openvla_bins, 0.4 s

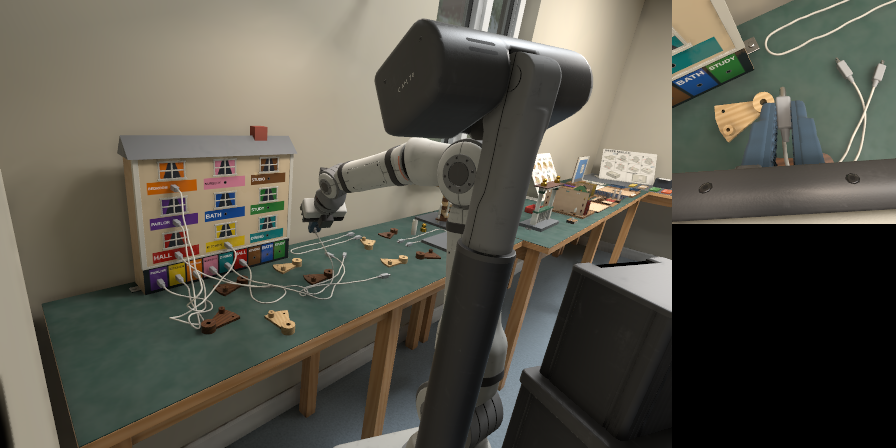R -60 10 1032, -28 50 82, 94 -4 35, 11. Base. Camera 1246, 9 -94 -32

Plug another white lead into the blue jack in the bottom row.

84 169 119 135 76 111 0 128 128 128
